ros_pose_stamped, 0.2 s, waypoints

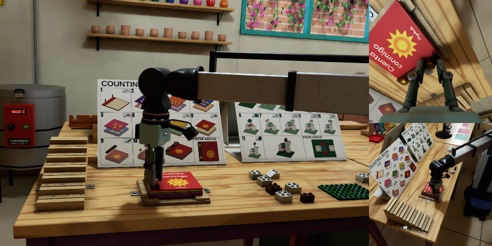R 740 -407 920, 0 0 -100, 57 82 0, 27. Camera 870 413 1202, -23 -96 -17, -97 23 5
pose: {position: {x: 0.7398, y: -0.4071, z: 0.9197}, orientation: {x: -0.299, y: -0.954, z: 0.002, w: 0.000}}
gripper: {position: 0.0267}

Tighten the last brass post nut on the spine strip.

pose: {position: {x: 0.7398, y: -0.4071, z: 0.9199}, orientation: {x: -0.303, y: -0.953, z: 0.000, w: -0.002}}
gripper: {position: 0.0087}
